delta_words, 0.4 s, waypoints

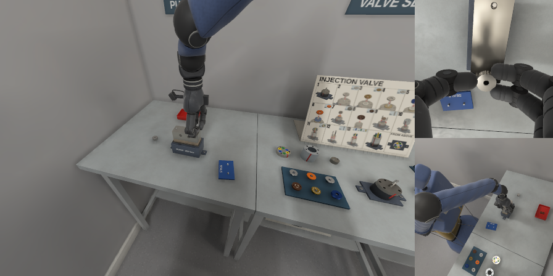R -45 359 466, 0 100 0, 23 0 97, 16, tips 0 -20 158, 15 18 159, -15 19 160. Base. Head 3 40. Camera 478, 0 65 76, 100 0 0

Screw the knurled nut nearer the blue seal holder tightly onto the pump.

R down 1 away 1 cw 44 close 16t500519488i500485493m500483491 B500500500 E501500
